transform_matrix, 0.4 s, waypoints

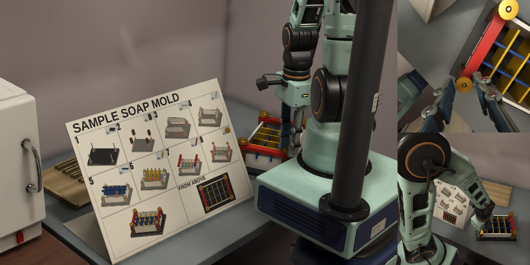R 256 -164 102, 0 0 -100, 91 -41 0, 33. Base. Camera -543 996 796, 62 -65 -43, -71 -70 3
matrix: 0.405 0.914 -0.002 0.256 0.914 -0.405 -0.001 -0.164 -0.001 -0.001 -1.000 0.102; gripper: 0.033
base: 0.000 0.000 0.000

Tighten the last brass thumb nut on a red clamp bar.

matrix: -0.453 0.892 0.000 0.256 0.892 0.453 -0.004 -0.163 -0.003 -0.001 -1.000 0.102
